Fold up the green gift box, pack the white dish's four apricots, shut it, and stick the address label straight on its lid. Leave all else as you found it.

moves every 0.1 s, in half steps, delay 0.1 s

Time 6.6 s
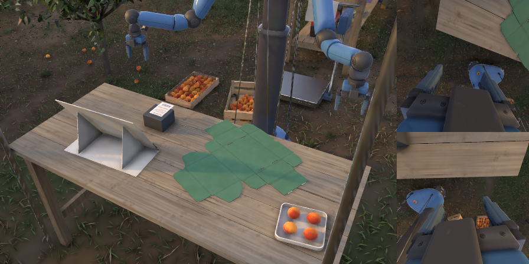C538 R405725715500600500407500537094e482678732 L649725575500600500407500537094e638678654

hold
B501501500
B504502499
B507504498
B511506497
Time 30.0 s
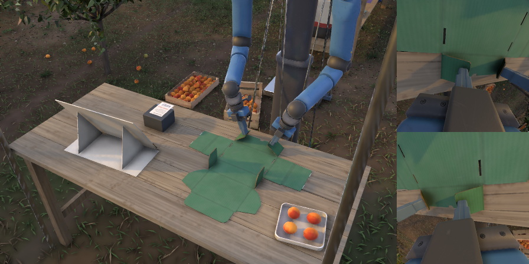C538 R542763597530594480422535551000e545689683 L573764576470593520422464551000e646690619

R485454524499480510500 L507450481490518499540
R490472525498474514500 L495470479488526500540
R497486524496468516500 L484486482488530502540
R501496524496466514500 L480494483488532502540
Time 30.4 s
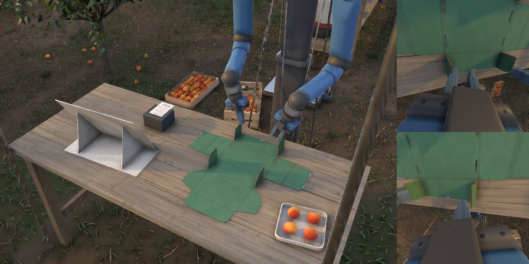C538 R540757602525595483412529537000e546688687 L573757572472595517431468565031e645690619

R501498522496466514500 L478496485487534504531
R503498523496466516500 L478498487487534504500
R503498523496466516500 L478500485487534504500
R503500523496466514500 L478500487487534504500
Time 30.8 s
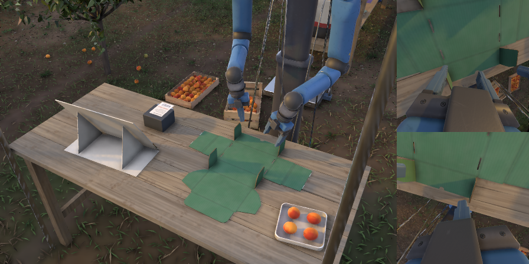C538 R540756607517598486402518508000e544686693 L568756568474595515455474585070e641691614

R503500521496466514500 L476502486487534504500
R503500519496466514500 L475504488489534505500
R503502519498466512500 L473506490489534505500
R503504519498466512500 L471508492489534505500
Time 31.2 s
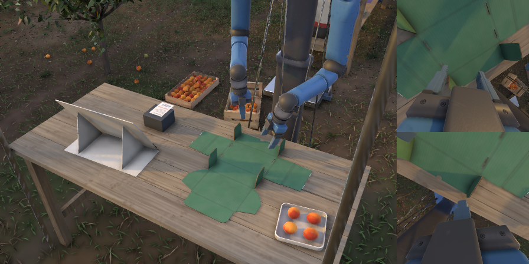C538 R541756612511599487402508482000e542684698 L562757566474596513480482596070e637692610

R506506517498464514500 L471512492490534503500
R508506517498464514500 L471516494490534503500
R508508515500466512500 L466518495491534505500
R508512513503466510500 L464522499491534505500
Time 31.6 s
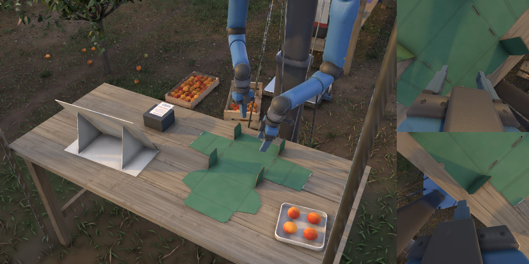C538 R542757615505599488409499459000e538683700 L556760565475596512503488599070e634692607

R509516511503464510500 L462526501492534503500
R507518509505464511500 L460530500494534503500
R507522507505466511500 L459530502494534503500
R504528501503466510500 L459530502494534503500
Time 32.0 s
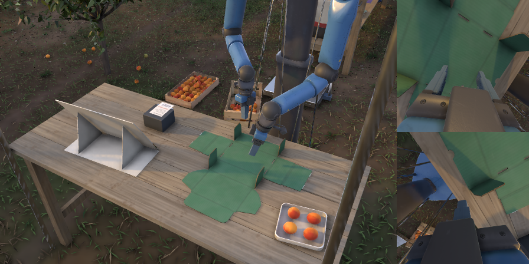C538 R544762618498600491426493433000e531683699 L546767565477596513533495594070e625692600

R501532496503466508500 L461530503494534503500
R495534493503470506500 L465526501494530501500
R491530491501476504500 L473520502496524501500
R493518493502486502500 L484512502498514502500
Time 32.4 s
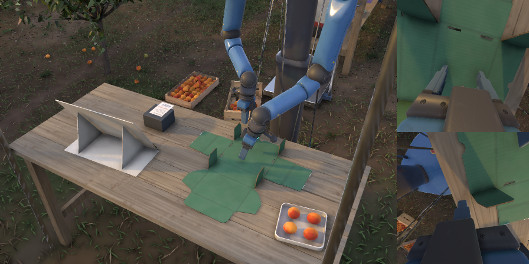C538 R543769616495600492444491418000e531685695 L539773565479597514554499584070e616691596

R498506498
hold
hold
hold
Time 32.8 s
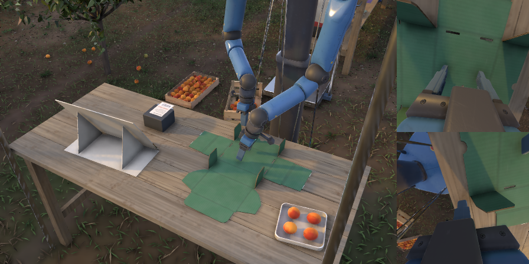C538 R543770616495600493445491417000e532686694 L538774565478597514555500583070e616691595

hold
L502498500
hold
hold
hold
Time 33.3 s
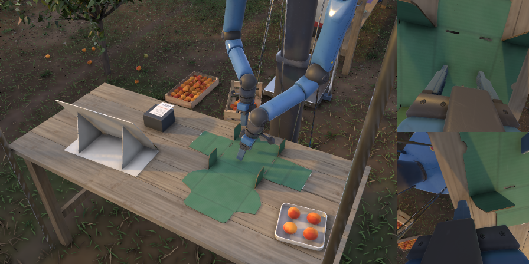C538 R543770616495600493445491417000e532686694 L538774565478597514555500584070e616691596

R495500495 L498510498
R490500488 L496522497
R488502486 L498526498500498500500
R490500486500498500500 L498524498
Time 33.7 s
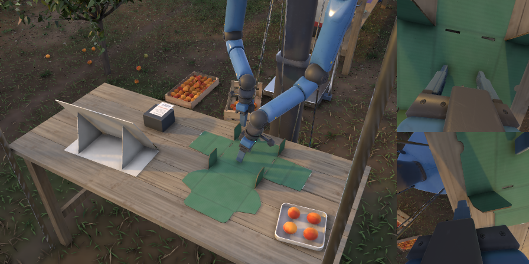C538 R542770614495600493445491417000e533686694 L538777565478597514555500584070e615691595

R488490484502498498500 L498518498
R485480480
R482468471505500497500
R477460462509500495500
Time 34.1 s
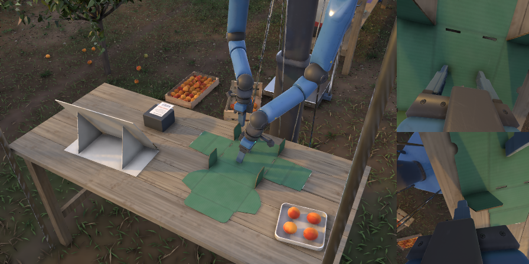C538 R539767611496600494446493416000e536687691 L538777565478597514554500584069e613690594

R472462454509500495500
R469468449507500495500
R467476447505500495500
R465486445505500497500
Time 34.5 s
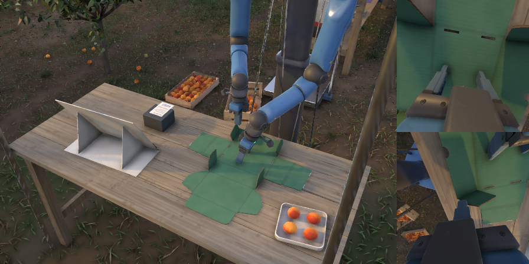C538 R534759603501600501446501416000e540690682 L537777564478597514554500584069e613690594

R464500442506502497500
R465510445507502495500
R470518455507500495500
R478520469506500497500
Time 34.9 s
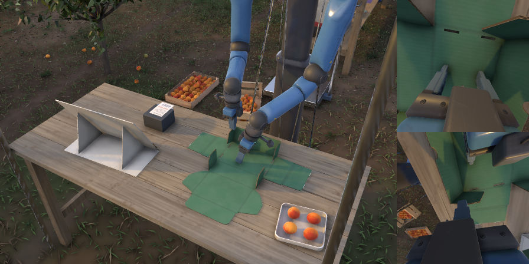C538 R527757591504600505446506416000e540692668 L537777564478597514554500584069e613690594

R488518484
hold
hold
hold
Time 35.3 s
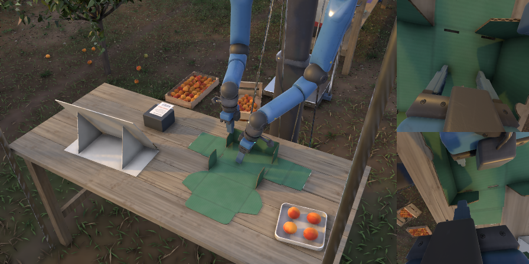C538 R525759588505600507446508416000e539693661 L537777564478597514554500584069e613690594

L504502503
L503480505500500500471
L503444506
L506414513498498502500
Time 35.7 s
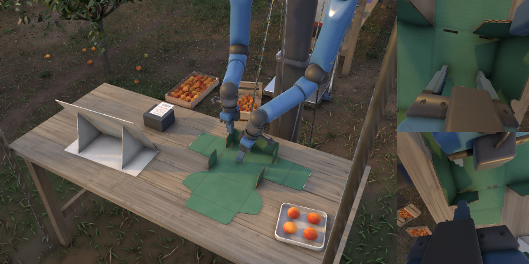C538 R524759587505600507446508416000e539693662 L537774565478597514554500584070e615691595

L515408526496496501500
L522414542496494501500
L536446564498496502500
L546488575500498500475
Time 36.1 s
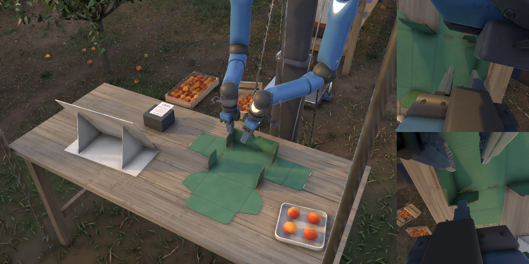C538 R525759588505600507446508416000e539693662 L541755572476597510551504586040e625692601

L535532553502500498500
L515558522504502499500
L501558504506502499500
L498564500505500497484
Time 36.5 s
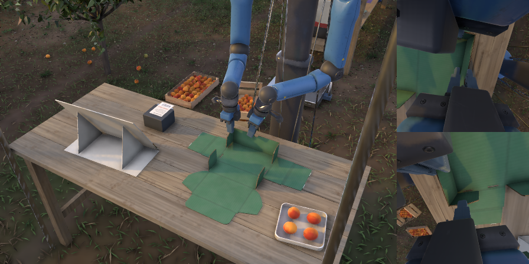C538 R525758588504600506446508416000e539692661 L547758582476596513552502586017e633692605

R495504495500500500500 L495502495500500500500
R491494491 L493504493500500500513
hold
hold
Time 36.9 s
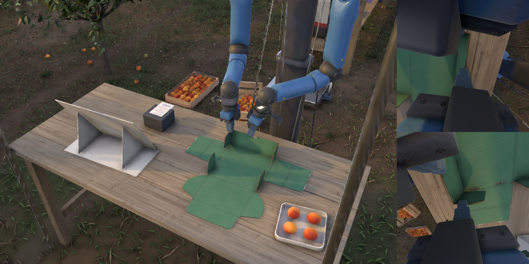C538 R524758587504600506446508416000e539693662 L546759581478596514552500586006e632693605

hold
R505500505500500500500
R502502502
L498500500
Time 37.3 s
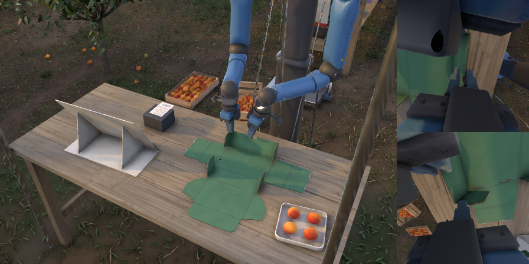C538 R525758588504600507446508416000e539693662 L547759581477596513552501586017e633693605

hold
L498500498500500500525
L502498500500498500500
L503496505500496500500
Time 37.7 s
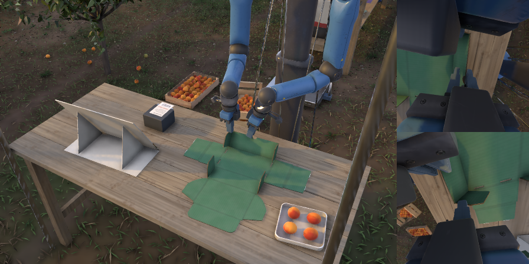C538 R524758588505600507446508416000e539693662 L547759581477596513551501586017e633693605

L503494505500494500500
L503496505500494500500
L502498502500494498500
L502502502500494498500
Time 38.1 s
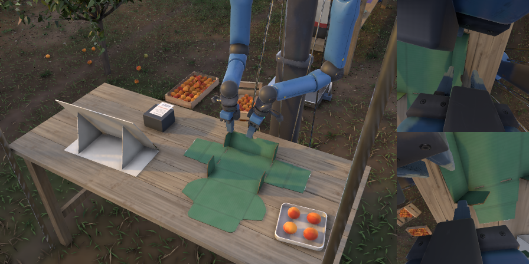C538 R524758588504600507446508416000e539693662 L548758582477597512547500588042e634692606

L502510500
L502518498
L500526498
L498530498
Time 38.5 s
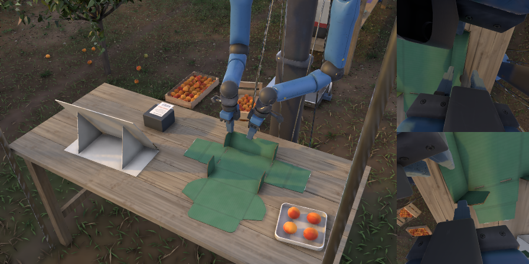C538 R524758588504600507446508416000e539693662 L548761582477597512546500589042e635692606

L501528496
L501520496
L500510498
hold
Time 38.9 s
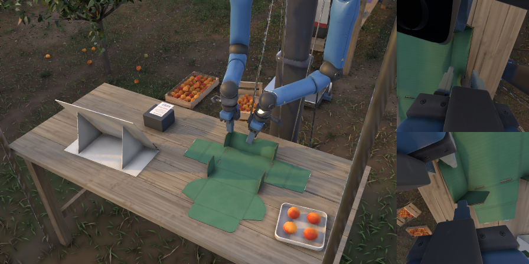C538 R524758588504600507446508416000e539693662 L548766582477597512546500589042e633693605

hold
L500500500500500500460
L500500500500500500460
L500500500500500500460
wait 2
L500500500500500500470
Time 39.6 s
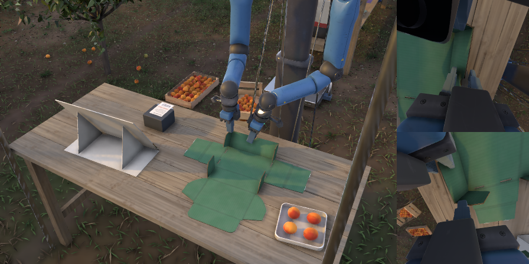C538 R524758588504600507446508416000e539693662 L548766582477597512546500589015e633693606

hold
L502504502
hold
hold
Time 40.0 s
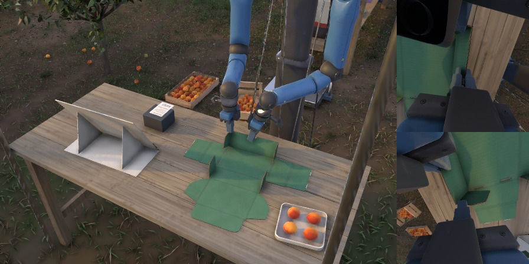C538 R524758588504600507446508416000e539693662 L548765581476596511546502589011e634692606

hold
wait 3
R499494496 L502504502504500499500
R495488491 L501500504504502499500
R493484489 L503498505504504499500
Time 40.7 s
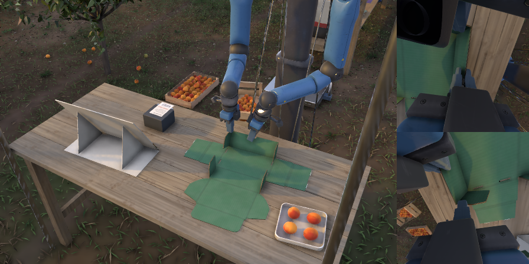C538 R524757587504600507446508416000e539693661 L547765581476596510547503588009e634693606

R494484487 L505496505505504497500
R496486487 L504494503505504497500
R497488492 L502494502502504498500
hold
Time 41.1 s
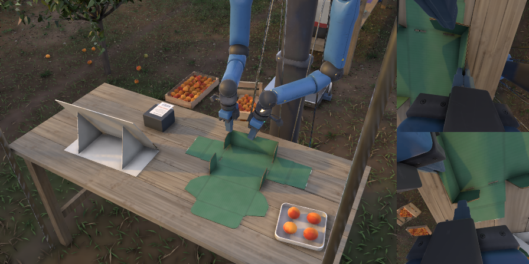C538 R523754585504600507446508416000e538693659 L548763581477596512550501587004e634693606

L502500502502502498500
L500500502
hold
hold
hold
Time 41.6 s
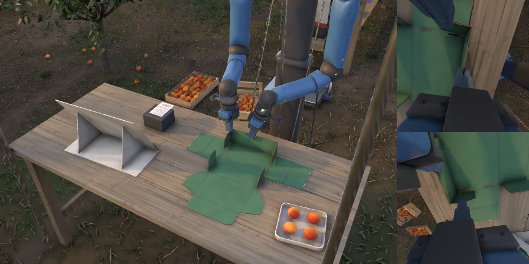C538 R523754584504600507446508416000e538693658 L548763582477596512550501586003e634693606

hold
hold
R498502498 L502504500
R498504498
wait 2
